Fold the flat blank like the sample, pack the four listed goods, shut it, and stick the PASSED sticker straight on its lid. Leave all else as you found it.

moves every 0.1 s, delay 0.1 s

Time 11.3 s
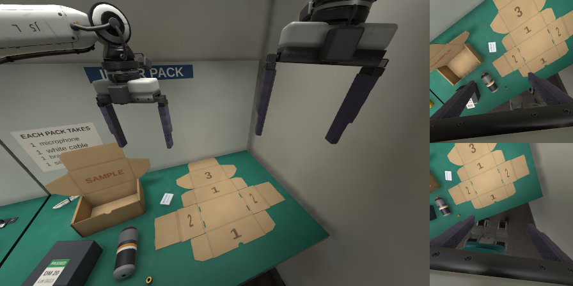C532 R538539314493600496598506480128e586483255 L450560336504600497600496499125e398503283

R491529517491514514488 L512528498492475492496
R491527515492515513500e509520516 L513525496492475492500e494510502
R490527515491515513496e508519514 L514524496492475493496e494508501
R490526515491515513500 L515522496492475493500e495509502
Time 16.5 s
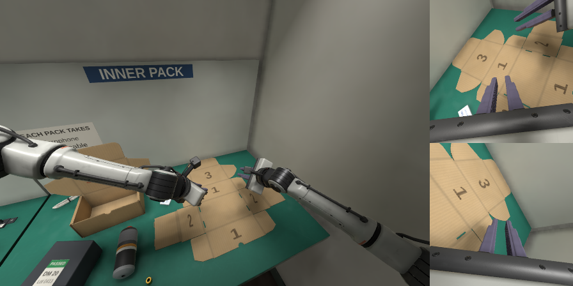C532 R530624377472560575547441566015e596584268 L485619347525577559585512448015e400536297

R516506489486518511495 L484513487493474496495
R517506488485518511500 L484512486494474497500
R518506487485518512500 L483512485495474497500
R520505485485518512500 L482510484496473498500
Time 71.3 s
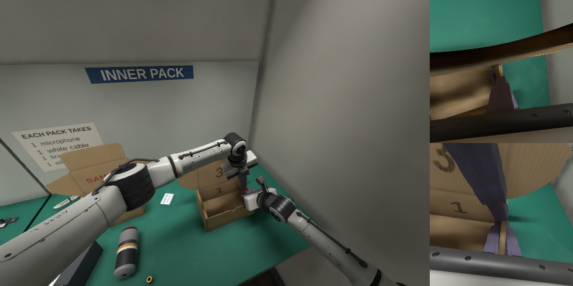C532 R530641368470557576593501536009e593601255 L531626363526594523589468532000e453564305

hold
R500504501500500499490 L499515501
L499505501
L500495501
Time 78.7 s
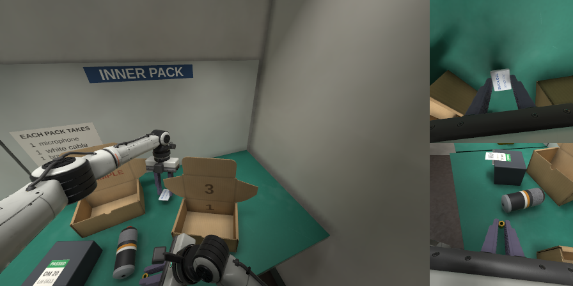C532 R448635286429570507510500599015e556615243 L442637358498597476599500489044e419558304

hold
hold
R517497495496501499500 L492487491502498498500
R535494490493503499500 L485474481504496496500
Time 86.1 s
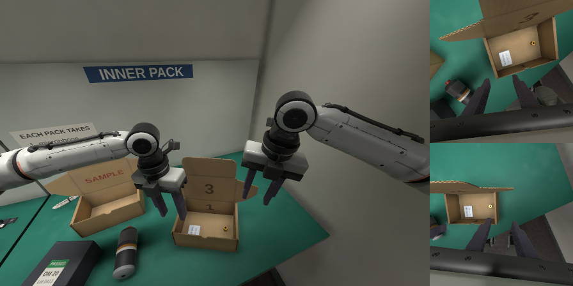C532 R527591316491599507596511473049e598547281 L467609314510599495597489477054e390549291

hold
B499500498
B497500492
B495500483
B493500474
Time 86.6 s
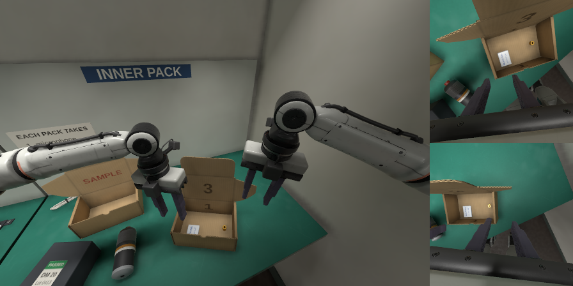C532 R527591316491599507596511473049e598547281 L467609314510599495597489477054e390549291

R501499500 L501500500 B490500466
B488501458
R501500499 B486501450
B484501444
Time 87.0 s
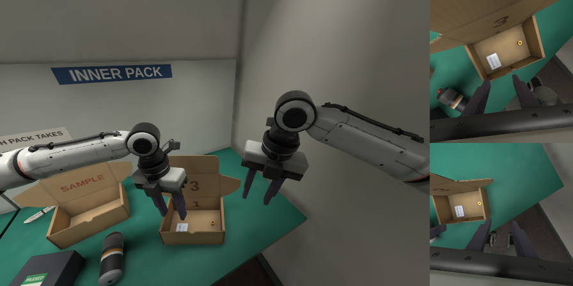C532 R527590316491599507596511473049e598547280 L467609314510599495597489477054e390549291

L501499500 B482501438
L501499500 B481501433
B480501428
R501500500 B479501425
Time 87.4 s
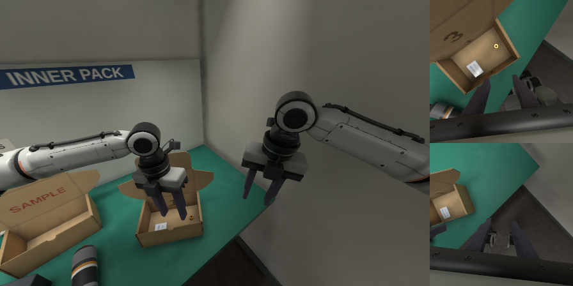C532 R527591316491599508596511473049e596547284 L467608314510599495597489477054e388549289

B478502422
B477502421
B477502420
B477501421
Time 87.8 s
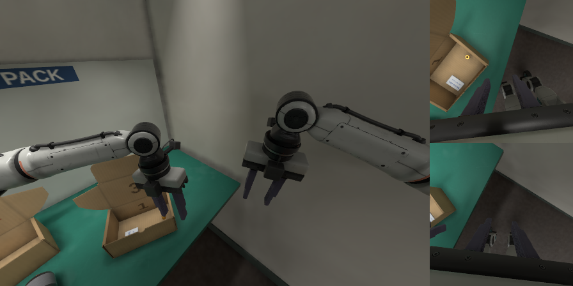C532 R527591316491599508596511473049e599547280 L467608314510599495597489477054e390549291

B478501423
B479502425
L500500500500500500500 B480502428
B481501432
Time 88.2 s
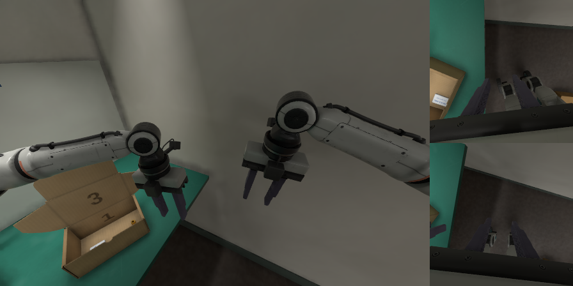C532 R527591316491599508596511473049e599547280 L467608314510599495597489477054e390549291

B482501438
R500500500 B484501444
L499500500 B486501451
B488500458
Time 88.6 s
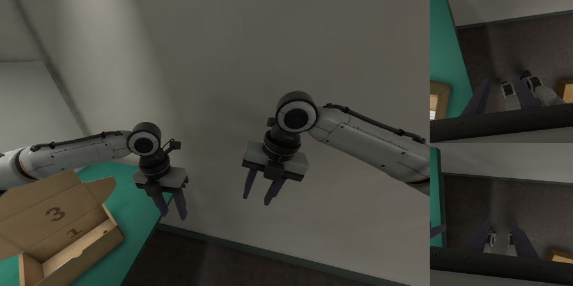C532 R527591316491599508596511473049e599547280 L467608314510599495597489477054e390549291

R499500500 B490500466
B492500474
L499501500 B495500482
R499500501 L498501500 B498500491
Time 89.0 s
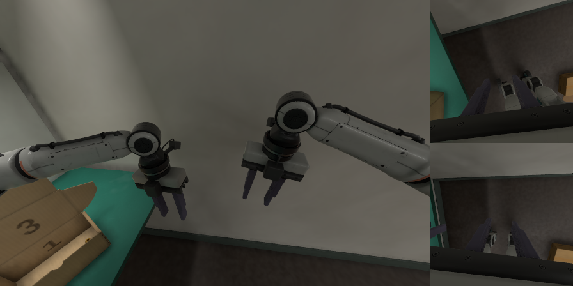C532 R527590316491599508596511473049e598547282 L467608314510599495597489477054e390549291

B496500503
B486500517
B472499532
R498498497 L499498497 B458498546
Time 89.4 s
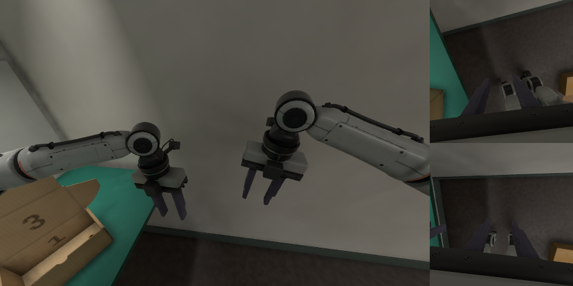C533 R527591316491599507596511473049e598547280 L467609314510599495597489477054e390549290

B449498558
R499499499 L499499499 B443497565
L499500500500499500500 B441496567
B442496566
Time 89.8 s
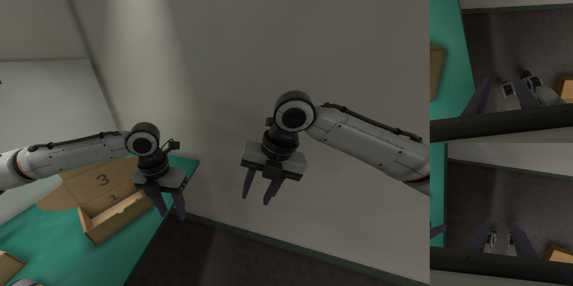C532 R527590316491599507596511473049e600547281 L467609314510599495597489477054e393549297

R501500500 B447497560
B455498551
B466499539
B480499524
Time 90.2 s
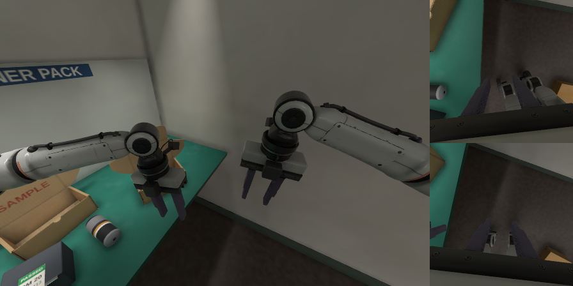C532 R527590316491599508596511473049e598547281 L467608314511599496597489478054e390549291

R502501501 B494499510
L502501502 B504500508
B512501518
B518501532
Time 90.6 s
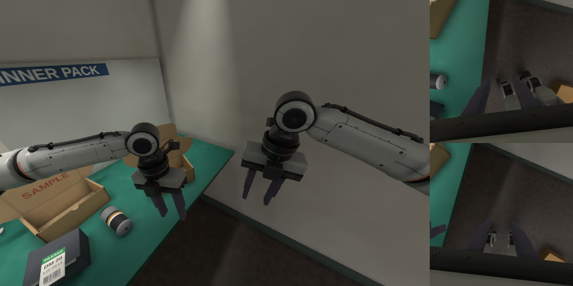C532 R527591316491599508596511473049e598547279 L467608314510599495597489478054e390549291

B524501544
R499501501 B529501553
L499500500 B533502561
B536502568
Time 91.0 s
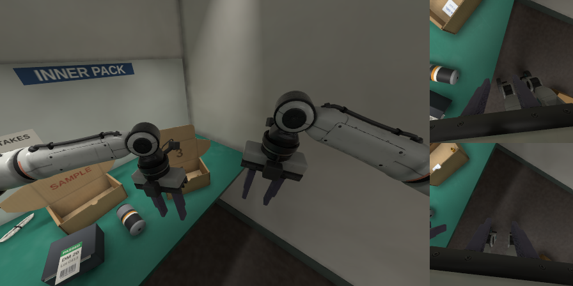C532 R527591316491599508596511473049e598547281 L467608314510599495597489478054e390549291

B539503573
B540503574
B540503573
B538502571
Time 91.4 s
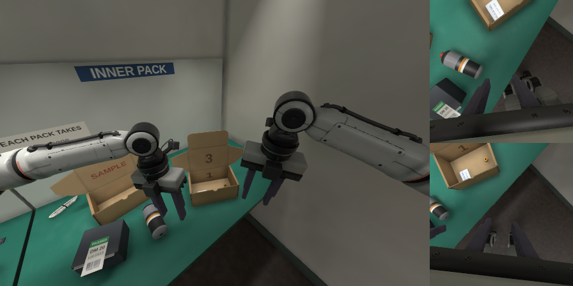C532 R527591316491599507596511473049e598547281 L467608314510599495597489478054e390549290

B535502567
B532502559
B528502550
B522501540
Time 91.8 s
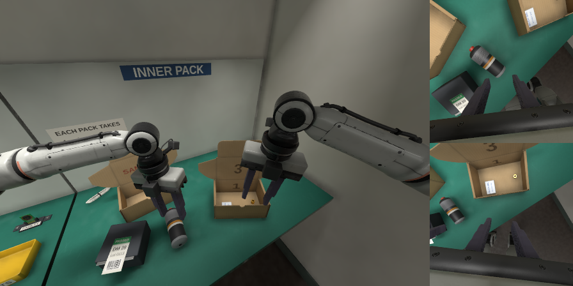C532 R527591316491599507596511473049e599547277 L467608314510599495597489478054e391549291

B515500529
R501499499 L501500499 B508500517
hold
R501499499 L501500500
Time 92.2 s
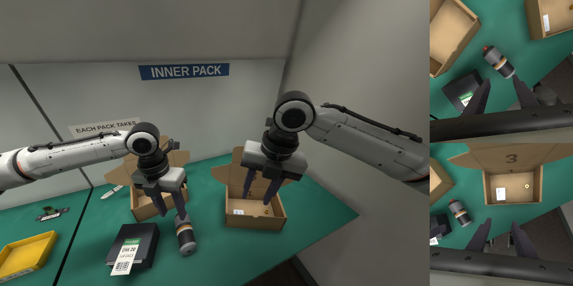C532 R527591316491599507596511473049e598547280 L467609314510599495597489478054e390549291

hold
L500500500500501500500
hold
hold
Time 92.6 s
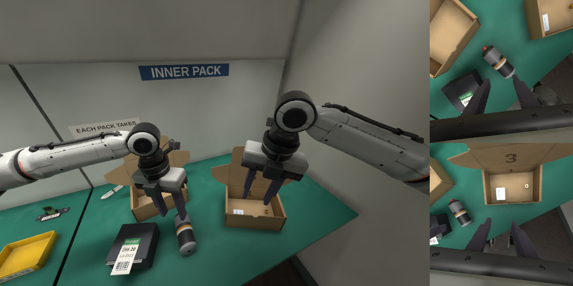C532 R527590316491599507596511473049e598547281 L467609314510599495597489477054e390549291

hold
R479512500503492499509 L476503507500502499500
R457524500505484498518 L452506513500505497500
R448528500506482498500 L442508515500506496500
R450528501506482498527 L444508515500506497500
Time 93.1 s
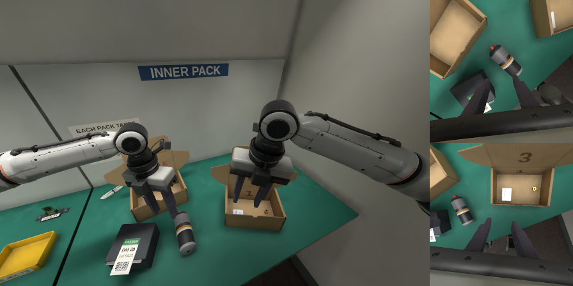C532 R515597316491599511599510489049e588550286 L453610318513599494595486472054e379549280

R452529501506482498500 L446508515500506498500
R451529500506482498519 L445509515501506499500
R450528500505482498500e459506508 L445511515502505499500
R450528500505482498508 L446512515503505499500
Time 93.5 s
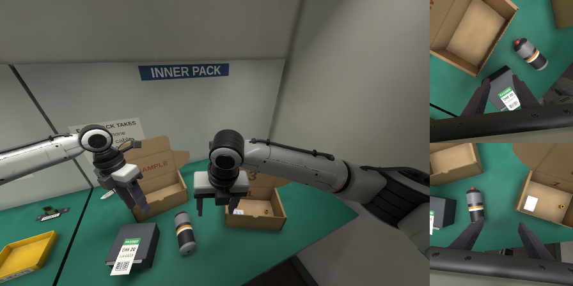C532 R496608316491598516599506513084e574554289 L431614324516599493592483465054e372549271

R451528501506482498500 L447513517505505499500
R455526501506484498500 L448514520507504499503
R472516501504490499500 L449515522509503498500
R491505500 L451515525510503497500
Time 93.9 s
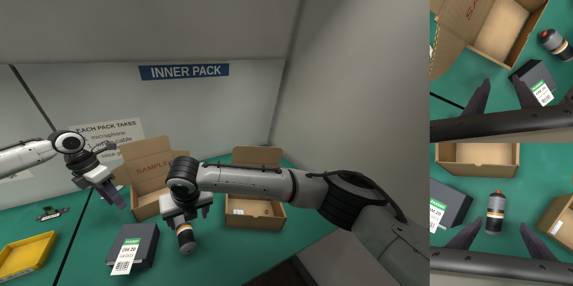C532 R473622316491597522591500541092e553558291 L405620332519598501589483457054e367549261

R500500500500500501500 L453515529512503497500e497499493
L454514532513504497500
L456513536514504497500
L459513539515504498500
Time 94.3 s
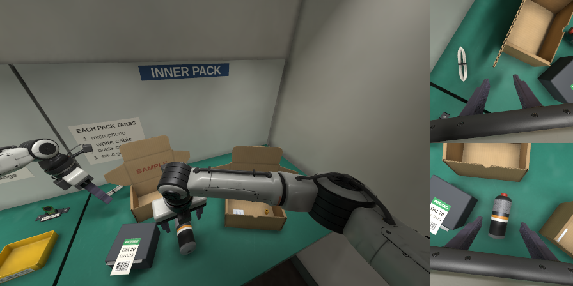C532 R472622316490597522591500542092e553558291 L383627345525595516585487450057e367550261

L462511542515505501500
L468509542515506502500
L482506527510504502500
L495502510
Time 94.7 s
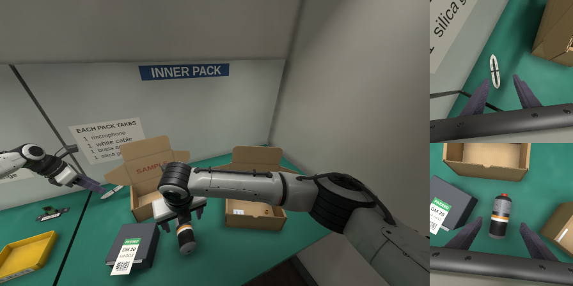C532 R472622316490597522591500542092e553558290 L367631362527590534581498441057e372556269

hold
hold
hold
hold
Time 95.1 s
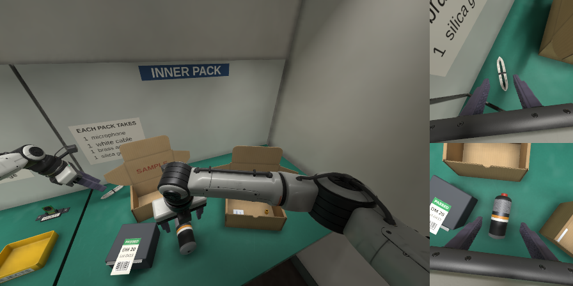C532 R472622316490597522591500542092e553558291 L367631363526590535581500441057e372556269

R497516504500502500490 L506513505500498500494
R493533508500504500484 L512526510500496500485
R493541509500503500500 L513532513
R496540508500501500480e491516495 L510530512500499500488e516513518
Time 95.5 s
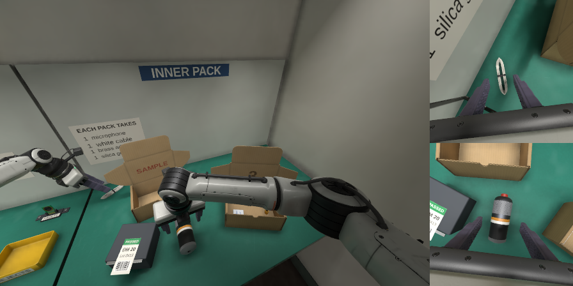C532 R470629318491597522592500539092e551562290 L370637366525590536583500444050e374558272

R498529505 L507521509
R499515503501500500479 L503511505500500500479
R499506501 L501505502
hold
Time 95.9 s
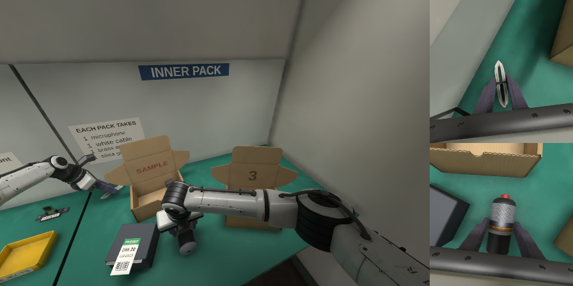C532 R469642321491597523592500538057e548567288 L372647370525590536583499444022e380563278

hold
R500501500500500500492 L501500500500500500494
R500492500 L501491500
R500481500 L500480500
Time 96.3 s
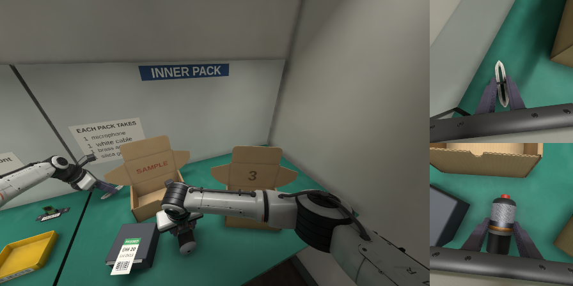C532 R469642320491597523592499538057e548567288 L373646369525590536583500444022e379562277

R500473500 L500473500
R500473500 L500475500
R500484500 L500486500
R500495500 L500496500500500500500
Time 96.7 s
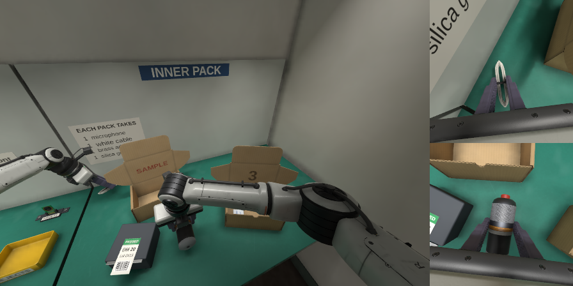C532 R469631321491597523592500538057e549562289 L373636370525590536583500444022e376558275

hold
hold
R515497479500494499500 L500492474498509500500
R531495458500488497500e536496503 L502484448496519501500
